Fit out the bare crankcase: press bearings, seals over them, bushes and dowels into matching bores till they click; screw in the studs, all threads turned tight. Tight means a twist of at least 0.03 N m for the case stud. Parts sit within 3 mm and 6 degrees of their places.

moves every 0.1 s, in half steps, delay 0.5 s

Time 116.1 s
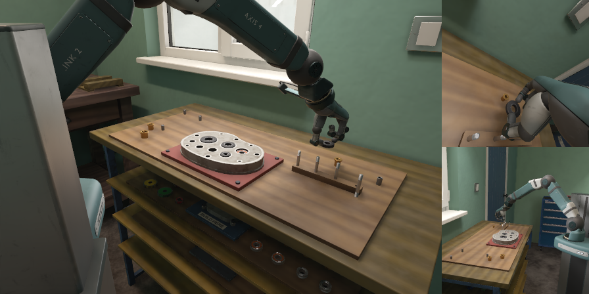C524 R571573422501600500592499538017t517524606i517569608m506544565e474484377

R401520520501488502500
R407522518501488502500
R419524517499488503500
R435524513500490500500
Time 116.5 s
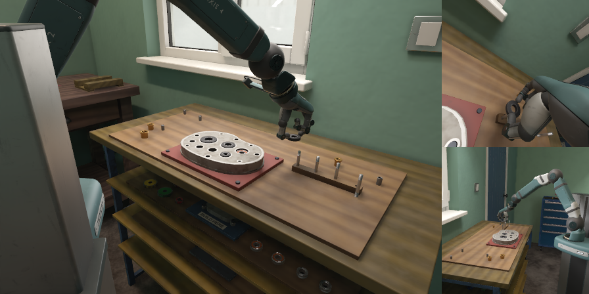C524 R550571425501600500589499546017t517524606i517569608m506544565e460474375

R455520511500492500500
R472514510
R485508505i501495498m500501499
hold
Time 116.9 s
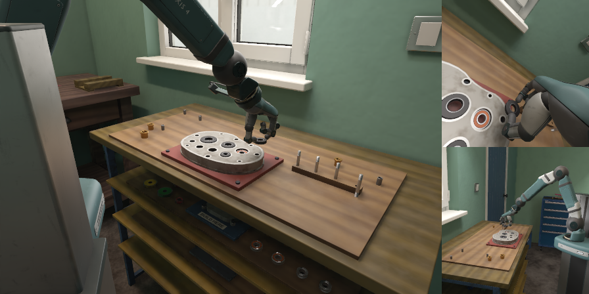C524 R529576428500600500584500554016t517524606i517568608m506544565e449469373

hold
hold
R499504503500498500500
R495508504
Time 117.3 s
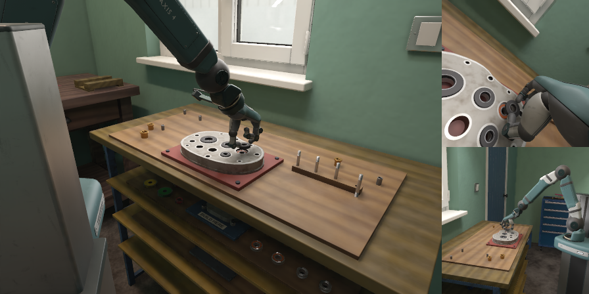C524 R521580430500600500582500558016t517524606i517568608m506544565e446467373

R497510503
R498510501
R500510500
R500510500
R500508500
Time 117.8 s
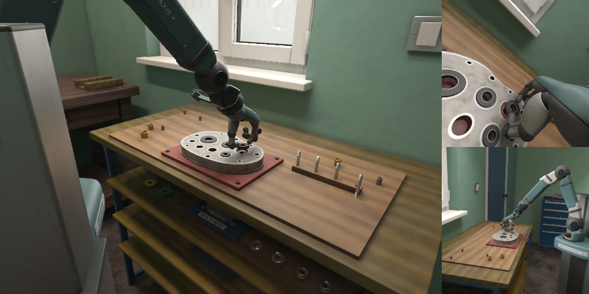C524 R520580430500600500581500558017t517524606i517568608m506545564e446467373

R500506500
hold
hold
Ri501496499
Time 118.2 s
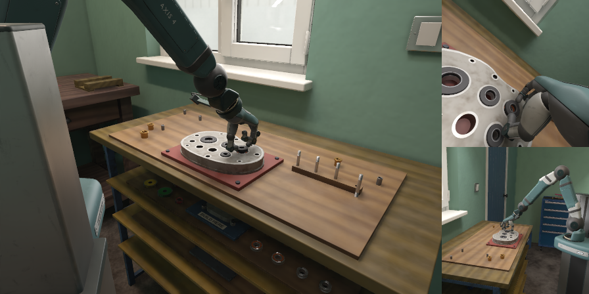C524 R520582430500600500581500558017t517524606i517568608m506545564e447468374

Rt500501500i500499500
Rt500499500i500501500
Rt500496501i500503500
Rt500496500
